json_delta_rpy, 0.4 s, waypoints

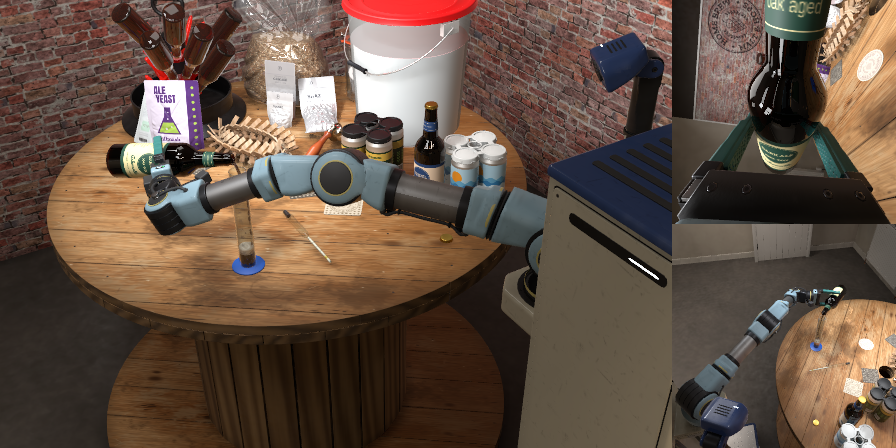R 634 -875 258, -27 -96 -4, -8 6 -100, 73. Camera 1017 716 1136, -37 -74 -56, -88 47 -4

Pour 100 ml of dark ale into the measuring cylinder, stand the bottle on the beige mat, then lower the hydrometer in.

{"arm": {"position": {"x": -0.6, "y": 0.7, "z": 3.2}, "rotation": {"roll": -0.3, "pitch": -0.2, "yaw": 0.0}, "grip": 0.79}}
